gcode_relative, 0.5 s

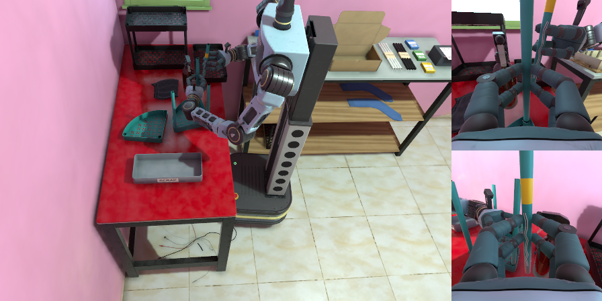R 342 -220 213, 81 58 5, 57 -81 13, 8, tips 18 -11 130, 19 13 130, -19 13 130, -19 -11 130. L 380 -157 162, -6 -100 0, -100 6 -1, 7, tips 18 11 130, 19 -12 130, -19 -12 130, -19 12 130. Base. Camera 269 1124 1266, -3 -61 -79, -100 -3 6

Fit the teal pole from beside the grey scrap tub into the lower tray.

T1 G91 G1 X0.4 Y0.8 Z0.6 A0.0 B0.0 C0.0 S0.0
T2 G91 G1 X-0.4 Y-0.3 Z-4.1 A0.0 B0.0 C0.0 S0.0
